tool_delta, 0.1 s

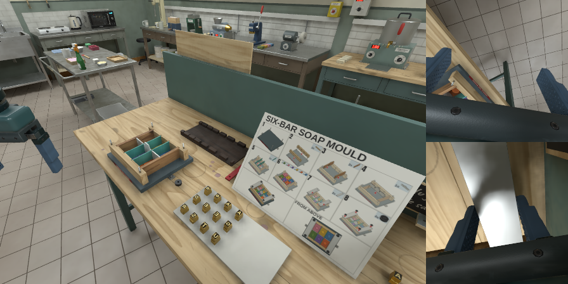R 672 515 264, 0 100 0, 70 0 71, 49. L -372 278 304, 0 100 1, -100 0 0, 110. Base. Head 0 36. Camera 594, 0 59 81, 100 0 0

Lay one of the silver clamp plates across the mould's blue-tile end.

R499499461500500500490 L500500500 B500500500
